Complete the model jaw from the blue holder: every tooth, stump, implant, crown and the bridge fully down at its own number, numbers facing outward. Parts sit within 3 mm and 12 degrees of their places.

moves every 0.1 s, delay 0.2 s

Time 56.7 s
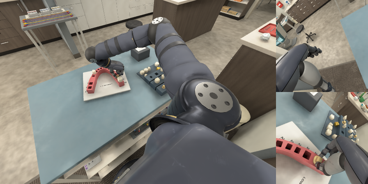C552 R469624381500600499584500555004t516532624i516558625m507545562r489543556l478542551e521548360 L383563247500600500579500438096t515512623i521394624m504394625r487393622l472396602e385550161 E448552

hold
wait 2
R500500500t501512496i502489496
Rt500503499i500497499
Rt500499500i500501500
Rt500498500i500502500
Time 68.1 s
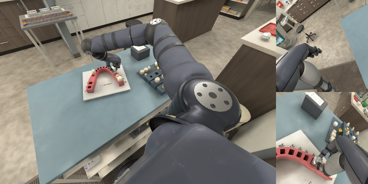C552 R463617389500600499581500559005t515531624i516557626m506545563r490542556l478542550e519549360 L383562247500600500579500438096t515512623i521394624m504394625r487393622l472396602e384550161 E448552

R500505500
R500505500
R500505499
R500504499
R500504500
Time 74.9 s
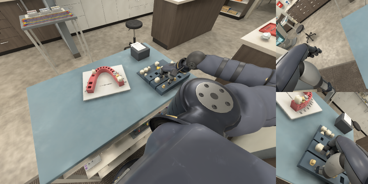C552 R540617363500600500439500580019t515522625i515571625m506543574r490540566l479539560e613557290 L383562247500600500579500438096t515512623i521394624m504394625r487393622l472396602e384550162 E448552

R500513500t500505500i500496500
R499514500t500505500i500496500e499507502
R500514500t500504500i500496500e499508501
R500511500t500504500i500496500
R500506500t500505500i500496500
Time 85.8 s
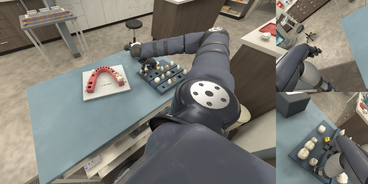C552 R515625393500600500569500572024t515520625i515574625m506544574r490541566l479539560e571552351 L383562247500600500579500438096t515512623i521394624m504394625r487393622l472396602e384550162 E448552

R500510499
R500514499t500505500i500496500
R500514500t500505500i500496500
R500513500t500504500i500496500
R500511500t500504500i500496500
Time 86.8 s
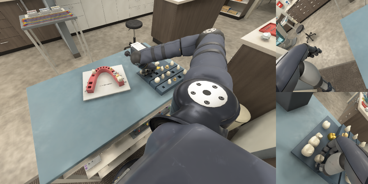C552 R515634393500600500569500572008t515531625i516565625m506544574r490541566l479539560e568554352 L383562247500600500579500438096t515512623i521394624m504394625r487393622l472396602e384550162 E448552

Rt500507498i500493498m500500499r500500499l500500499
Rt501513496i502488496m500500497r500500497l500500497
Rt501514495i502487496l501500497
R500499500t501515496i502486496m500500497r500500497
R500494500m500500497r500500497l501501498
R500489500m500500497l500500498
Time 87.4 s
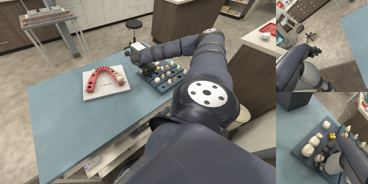C552 R515633393500600500569500572006t515533624i516563625m506544572r490540563l479539557e568554352 L383562247500600500579500438096t515512623i521394624m504394625r487393622l472396602e384550162 E448552

R500484500m500500497r500500497l500500498
R500480499m500500497r500500497l500500498
R500478499
R500478500500499500500m500500497r500501498l500501498
R500478500
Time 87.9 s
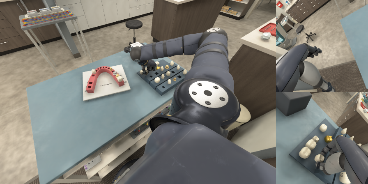C552 R515627393500600500569500572005t515533625i515563625m506544567r490540559l479540554e570553351 L383562247500600500579500438096t515512623i521394624m504394625r487393622l472396602e384550162 E448552

R499478500500498500500m500500497r500501498l500501498
R496480501500494500500
R492482501500490500500
R486485501500486500500m500501499r499501499l500501499
R480488502500483500500
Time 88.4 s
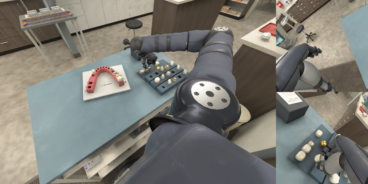C552 R514615393500600500565500576005t515533625i515563625m506544564r490541557l478541552e573551350 L383562247500600500579500438096t515512623i521394624m504394625r487393622l472396602e384550162 E448552

R476491502500482500500
R474494502500482500500
R473496503500482500500e491496505 Le499500500
R474498503500482500500e491495505 Le499500500
R474500502500482501500
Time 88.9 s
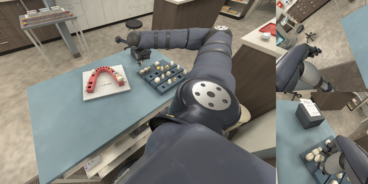C552 R503609394500600500539500592006t515533625i515563625m506545563r490542556l478542551e571551351 L383562247500600500579500438096t515512623i521394624m504394625r487393622l472396602e384550162 E448552

R473500502500482501500
R474500503500482500500
R474500503500482500500
R473500502500482501500
R473500502500482501500
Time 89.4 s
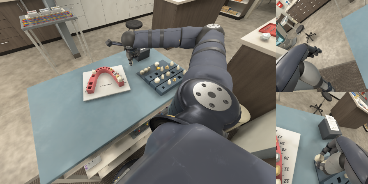C552 R488609396501600500505500600006t515533625i515563625m506545563r490542556l478542551e566551354 L383563247500600500579500438096t515512623i521394624m504394625r487393622l472396602e384551162 E448552

R474500503500482501500
R474500502500482501500
R474500502501482500500
R473500503501482500500
R473501503500482501500
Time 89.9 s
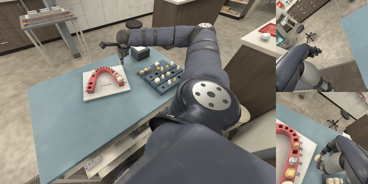C552 R473609397500600499470501595006t515533625i515563625m506545563r490542556l478542551e560551356 L383563247500600500579500438096t515512623i521394624m504394625r487393622l472396602e384551162 E448552

R475502502500483501500
R477503502500484501500
R481506502500486500500
R487512501500491500500e488495503 Le499500500
R492516500500495501500
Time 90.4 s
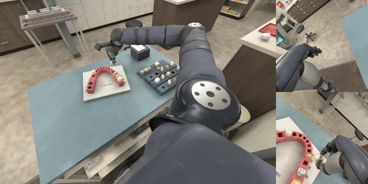C552 R459610398500600500440500580006t515533625i515563625m506545563r490542556l478542551e551552358 L383563247500600500579500438096t515512623i521394624m504394625r487393622l472396602e384551162 E448552

R496515500500497501500
R500513500500499500500
R501507500
hold
hold
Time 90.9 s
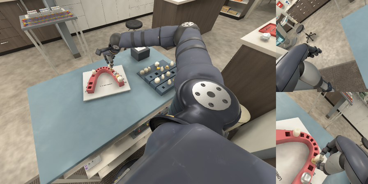C552 R455618399500600499432501573006t515533625i515563625m506545563r490542556l478542551e547552359 L383563247500600500579500438096t515512623i521394624m504394625r487393622l472396602e384551162 E448552

hold
R500501500t501516494i503484494r500501500
R500503500i503483494
R500504500
R500504500
R500505500
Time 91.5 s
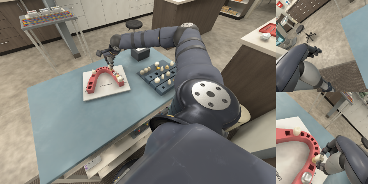C552 R455619399500600500432500573006t515533624i516563625m506545563r490543556l478542551e547552359 L383563247500600500579500438096t515512623i521394624m504394625r487393622l472396602e384551162 E448552

R500505500
R500504500
R501504500
R501505500
R500505500
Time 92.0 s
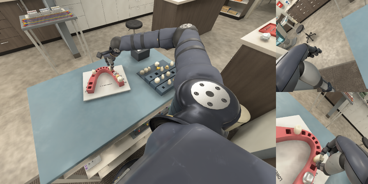C552 R455621399500600500432500573006t515533624i516563625m506545563r490543556l478542551e547553359 L383563247500600500579500438096t515512623i521394624m504394625r487393622l472396602e384551162 E448552

R500503500
hold
hold
R500501500
hold
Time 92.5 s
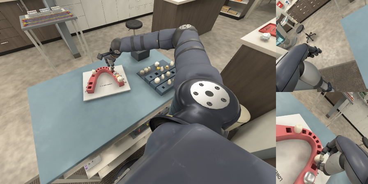C552 R455623399500600500432500573006t515533624i516563625m506545563r490543556l478542551e546553360 L383563247500600500579500438096t515512623i521394624m504394625r487393622l472396602e384551162 E448552

Rt501508498i501492498
Rt500501500i500499500
Rt500498500i500502500
Rt500497500i500503500
Rt500496500i500504500
Rt500491500i500508500m500499503r500499502l500499501
Rt500488500i500510500m500499506r500497503l501497503
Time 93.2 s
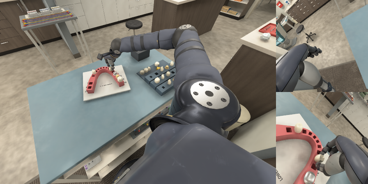C552 R455623399500600500432500573010t515530624i516566625m506545563r490543556l478542551e546553360 L383563247500600500579500438096t515512623i521394624m504394625r487393622l472396602e384551162 E448552

Rr500498506l500499504
Ri499504500m500500506r500499504l500499503
Rm500500506l501499506
Rm500499505r500501504
hold
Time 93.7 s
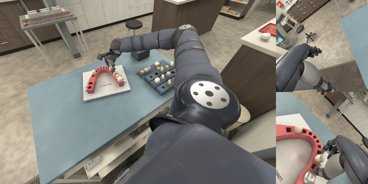C552 R455623399500600500432500573027t515518624i515576625m506544570r490540561l478540555e546554360 L383563247500600500579500438096t515512623i521394624m504394625r487393622l472396602e384551162 E448552

R500497500r500500502
R500492500r500500502
R501488500
R501485500r500499501
R504482500
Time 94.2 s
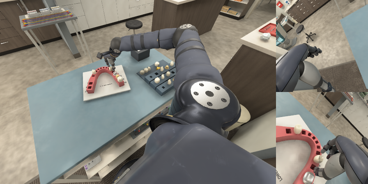C552 R455621399500600500432500573027t515518624i515576625m506543574r490541565l479539559e547553359 L383563247500600500579500438096t515512623i521394624m504394625r487393622l472396602e384551162 E448552

R510480498
R521481497500501500500
R534485497
R543491496500501500500
R548496495500501500500
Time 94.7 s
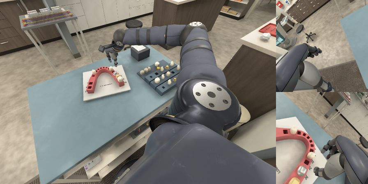C552 R462611398500600500433500574027t515518624i515576625m506543574r490540566l479539559e553551358 L383563247500600500579500438096t515512623i521394624m504394625r487393622l472396602e385551162 E448552

R550498495500501500500
R550499495499502500500
R550500495e540504474
R551501495500501499500e538506470 Le499497499
R551500495500501499500e535507468
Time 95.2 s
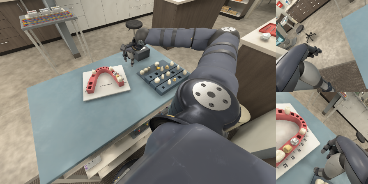C552 R489609396500600500435500576027t515518624i515576625m506543574r490540566l479539559e577551348 L383563247500600500579500438096t515512623i521394624m504394625r487393622l472396602e384551162 E448552

R550499496499501500500e532506468
R550500495499501500500
R550500495500502500500
R550500495
R550501495e521505465
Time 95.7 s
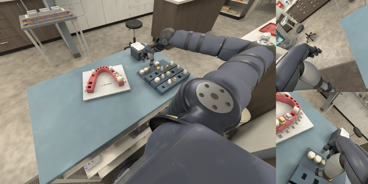C552 R517609393500600500437500577027t515518624i515576625m506543574r490540566l479539559e596553330 L383562247500600500579500438096t515512623i521394624m504394625r487393622l472396602e384549161 E448552

R548502496500502500500e518506466
R545504496e514504470
R538508496499501499500e511503475
R529513497
R519514498500501500500
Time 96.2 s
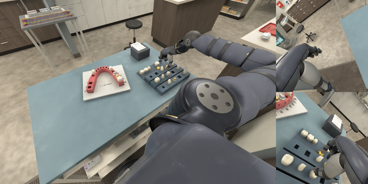C552 R543610391500600500439500579027t515518624i515576625m506543574r490540566l479539559e607555311 L383562247500600500579500438096t515512623i521394624m504394625r487393622l472396602e384549161 E448552

R509513500
R503509500
hold
hold
R500500500
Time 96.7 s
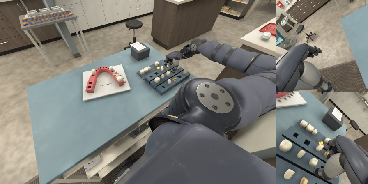C552 R551616390500600500440500580027t515518624i515576625m506543574r490540566l479539559e609556305 L383562247500600500579500438096t515512623i521394624m504394625r487393622l472396602e384549161 E448552

hold
R500503500t500505500i500495500
R500508500
R500512499t500505500i500495500
R499514499t500504500i500495500
R500514500t500504500i500495500
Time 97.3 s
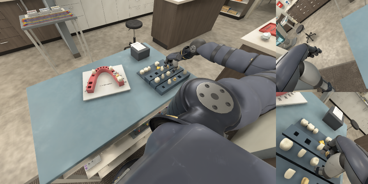C552 R551619390500600500439500580021t515521624i515572625m506543574r490540566l479539559e609556306 L383562247500600500579500438096t515512623i521394624m504394625r487393622l472396602e384549161 E448552

R500513500t500504500i500495500
R500509500t500504500i500495500
Rt500504500i500495500
Rt500505500i500494500
Rt500500499i500494500
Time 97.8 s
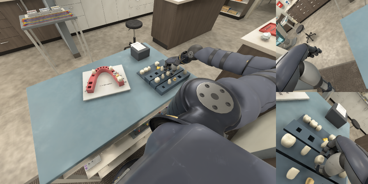C552 R551625390500600500440500580012t515527624i515566626m506543574r490540566l479539559e609557307 L383562247500600500579500438096t515512623i521394624m504394625r487393622l472396602e384549161 E448552

Rt500501500i500498500
Rt501507498i501493498
Rt501514497i502490496m500500497r500500497l500500498
Rt501517495i502486495l501500497
Rm500500497r500500497
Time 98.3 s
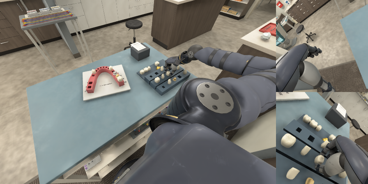C552 R551625390500600500440500580009t515528624i515562626m506543574r490540566l479539559e609557307 L383562247500600500579500438096t515512623i521394624m504394625r487393622l472396602e384549161 E448552

R500498500t502515496m500500497r500500497l501501497
R500493500m500500497r500500497
R500488500m500500497l500500498e501501497
R500485500m500500497r500500497l500500498e501501497
R500483500e501500497
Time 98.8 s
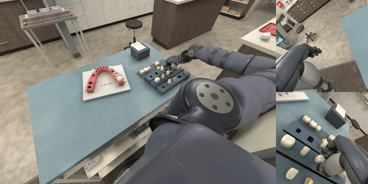C552 R551623390500600500440500580008t515529624i515562625m506543569r490540561l479540555e609557307 L383562247500600500579500438096t515512623i521394624m504394625r487393622l472396602e384549161 E448552

R500483500500502500500m500500497r500501497l500501498
R498480500500505500500
R495477500499509500500
R488475501500512500500m500501498r499501499l500501499
R479474501500515500500
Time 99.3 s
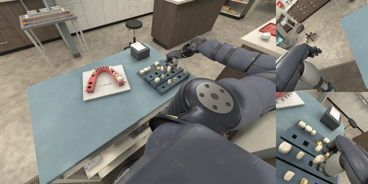C552 R550613390500600500444500583008t515529624i515562625m506544565r490541557l479540552e609556305 L383562247500600500579500438096t515512623i521394624m504394625r487393622l472396602e384549161 E448552

R470478501500516500500e493498519
R464487502500517499500r500502499l500501499e488499529
R461493503500518500500e483497535
R459498503500518500500e478498539
R459499502500518500500
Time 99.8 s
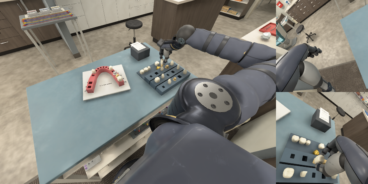C552 R535602390500600500471500596009t515529624i515562625m507545563r490542556l478542551e606553314 L383561247500600500579500438096t515512623i521394624m504394625r487393622l472396602e384549162 E448552

R459500502500518500500
R459501501500517500500
R459500502500517500500
R459500502499518500500
R459500502500518500500
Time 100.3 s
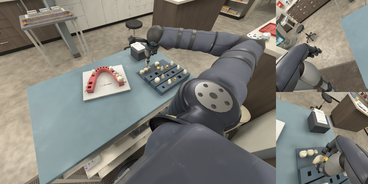C552 R513602392500600500504500600009t515529624i515562625m507545563r490543556l478542551e590551336 L383562247500600500579500438096t515512623i521394624m504394625r487393622l472396602e384549161 E448552

R459500502500518500500
R459500502500518500500
R459500502500517500500
R460500502500517500500e446496517 Le501500500
R460500502500517500500e444497513
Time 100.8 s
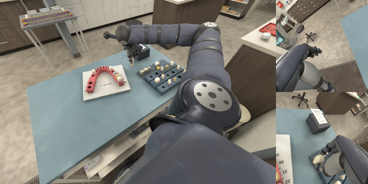C552 R490602393500600500538500592009t515529624i515562625m507545563r490543556l478542551e563550355 L383562247500600500579500438096t515512623i521394624m504394625r487393622l472396602e384549161 E448552

R459499502500517500500e445498508
R461502501500517500500
R463503501501516500500
R469507501500514500500
R477512501500511500500
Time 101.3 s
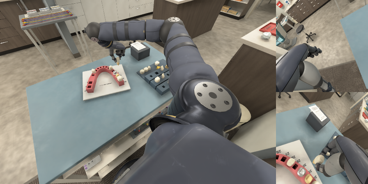C552 R468602394500600500566500575009t515529624i515562625m507545563r490543556l478542551e533548361 L383561247500600500579500438096t515512623i521394624m504394625r487393622l472396602e384549162 E448552

R486516501501506500500
R494519501
R500518500500501500500
R501515500
R500509500
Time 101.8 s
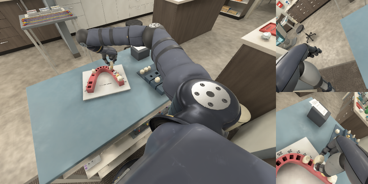C552 R458610394501600500576500565009t515529624i515562625m507545563r490543556l478542551e517552359 L383561247500600500579500438096t515512623i521394624m504394625r487393622l472396602e384549162 E448552

R500503500
hold
hold
R501501500t502516495i503485495
R501503500t502517495i503484494
R500504500t502518495i503483494
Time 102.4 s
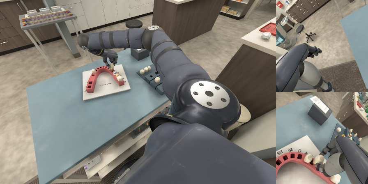C552 R458613394500600500577500564009t515529624i515562625m507545563r490543556l478542551e516554359 L383561247500600500579500438096t515512623i521394624m504394625r487393622l472396602e384549162 E448552

R500505500
R500505500
R500505500
R500505500
R500506500
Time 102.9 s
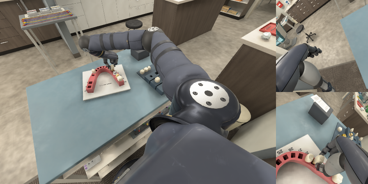C552 R459616394500600500577500564008t515529624i516561625m507545563r490543556l478542551e516555359 L383561247500600500579500438096t515512623i521394624m504394625r487393622l472396602e384549162 E448552

R500506499
R501505499e499498500
R500505500
R500505500
R501506500
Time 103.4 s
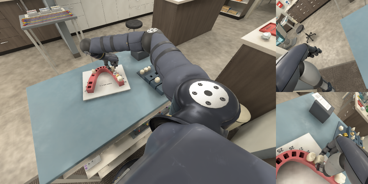C552 R459620394500600500577500564008t515529624i516561625m507545563r490543556l478542551e516557359 L383562247500600500579500438096t515512623i521394624m504394625r487393622l472396602e384549161 E448552

R500505500
R500505500
hold
hold
hold
